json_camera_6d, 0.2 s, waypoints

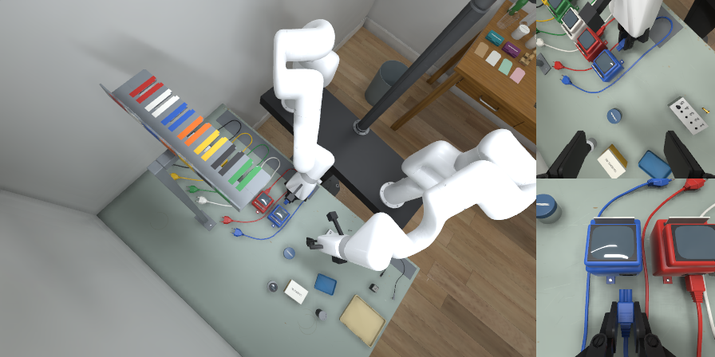R 100 81 1114, -42 60 69, -75 -65 11, 18. L 190 223 913, -38 6 92, 92 -6 38, 89. Camera 1115, 11 -29 -95
{"right": {"position": [0.100, 0.081, 1.114], "rotation": [-0.509, 0.473, -0.719, -0.753, -0.649, 0.105], "gripper": 0.018}, "left": {"position": [0.190, 0.223, 0.913], "rotation": [-0.082, -0.996, 0.033, 0.922, -0.063, 0.381], "gripper": 0.089}}

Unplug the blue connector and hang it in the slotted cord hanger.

{"right": {"position": [0.103, 0.068, 1.074], "rotation": [-0.475, 0.451, -0.755, -0.741, -0.669, 0.066], "gripper": 0.000}, "left": {"position": [0.190, 0.222, 0.913], "rotation": [-0.082, -0.996, 0.033, 0.922, -0.063, 0.382], "gripper": 0.089}}
